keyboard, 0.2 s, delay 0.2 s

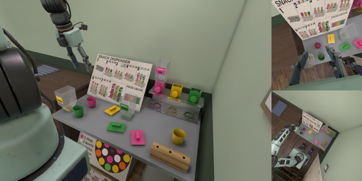R -262 230 661, 14 95 28, 88 1 -47, 76. Base. Camera 506, 2 48 88, 100 -5 0

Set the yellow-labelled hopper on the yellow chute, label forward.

> a40 f25 s5 i1 l1
